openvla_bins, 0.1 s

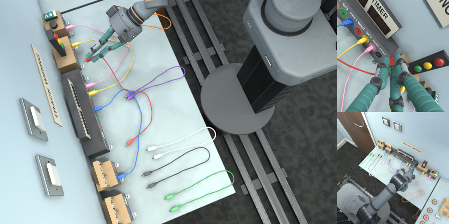R -269 -199 1039, -76 55 33, -40 0 -92, 14. Base. Camera 1078, 0 -26 -96

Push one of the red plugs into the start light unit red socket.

122 119 143 129 129 133 0 128 128 128
